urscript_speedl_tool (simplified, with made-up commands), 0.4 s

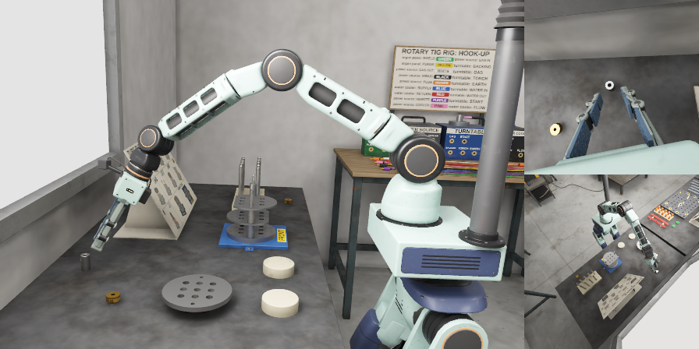R -385 429 1063, -48 87 -12, -24 0 97, 44. Base. Camera 1360, 1 23 97, 100 -4 0

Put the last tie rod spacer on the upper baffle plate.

speedl(in_tool([0.006, -0.005, 0.020, 0.00, 0.00, 0.00]), a=5)
rq_move(174)
set_base([0.000, 0.000, 0.000])
